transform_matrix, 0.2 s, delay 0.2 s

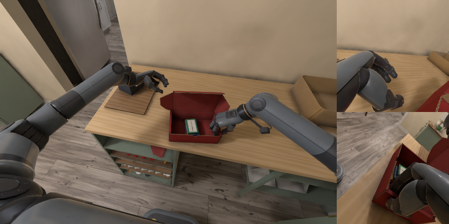R 504 -137 857, 0 0 -100, -7 100 0, 4, tips 16 37 123, 24 56 124, 6 58 125, -13 42 57. L 637 150 964, -15 -84 -51, -98 19 -2, 37, tips 17 -20 123, 26 -73 124, 6 -74 124, -13 -41 67. Base. Head 12 50. Camera 126 16 1409, 63 13 -77, 21 -98 0
right matrix: -0.997 -0.072 0.000 0.504 -0.072 0.997 0.004 -0.137 0.000 0.004 -1.000 0.857; gripper: 0.004; thumb: 0.016 0.037 0.123; index: 0.024 0.056 0.124; middle: 0.006 0.058 0.125; ring: -0.013 0.042 0.057
left matrix: -0.119 -0.981 -0.154 0.637 -0.500 0.193 -0.844 0.150 0.858 -0.024 -0.513 0.964; gripper: 0.037; thumb: 0.017 -0.020 0.123; index: 0.026 -0.073 0.124; middle: 0.006 -0.074 0.124; ring: -0.013 -0.041 0.067
base: 0.000 0.000 0.000
head: 0.207 0.873

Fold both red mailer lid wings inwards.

right matrix: -1.000 0.014 0.001 0.494 0.014 1.000 0.004 -0.134 -0.001 0.004 -1.000 0.856; gripper: 0.000; thumb: 0.021 0.065 0.110; index: 0.024 0.043 0.118; middle: 0.006 0.042 0.117; ring: -0.013 0.043 0.057
left matrix: -0.154 -0.982 -0.108 0.636 -0.500 0.172 -0.849 0.133 0.852 -0.077 -0.517 0.966; gripper: 0.038; index: 0.026 -0.074 0.124
